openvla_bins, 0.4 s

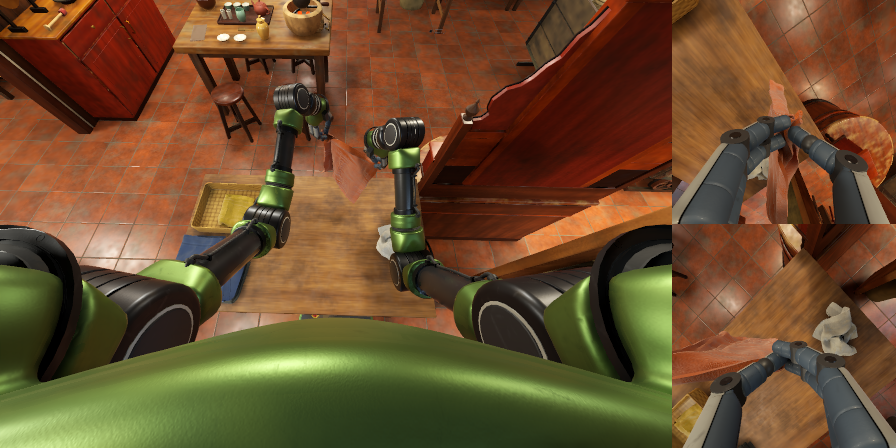R 140 -215 770, 15 20 97, 76 60 -24, 0, tips 0 -5 144, 12 -3 143, -12 6 146. L -46 -330 822, 12 24 96, 64 -76 12, 0, tips 0 13 144, 12 -1 146, -12 -3 146. Base. Head 0 66. Camera 1810, 0 -41 -91

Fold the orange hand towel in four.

129 129 129 128 128 128 0 128 128 128 128 128 128 128 128 128 128 128 129 128 128 128 0 128 128 128 128 128 128 128 128 128 128 128 128 128 128
